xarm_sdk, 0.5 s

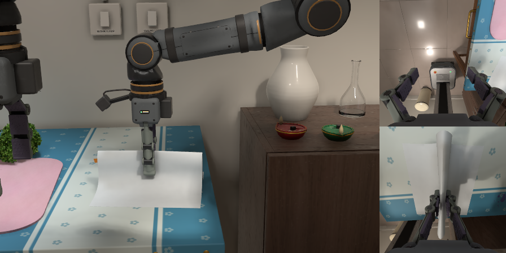R 457 -380 50, 0 0 -100, -10 -100 0, 11. L 605 -11 181, 0 0 -100, 0 -100 0, 106. Camera 407 525 393, -3 -96 -28, -100 4 -1
right.set_servo_cartesian([457.0, -379.6, 50.5, 179.7, 0.0, -5.7])
right.set_gripper_position(88)
left.set_servo_cartesian([604.7, -10.6, 180.6, -179.9, 0.1, 0.0])
left.set_gripper_position(850)

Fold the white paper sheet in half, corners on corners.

right.set_servo_cartesian([457.7, -370.6, 108.4, 164.3, -0.1, -5.6])
right.set_gripper_position(0)
left.set_servo_cartesian([604.8, -10.4, 180.6, -180.0, 0.0, 0.0])
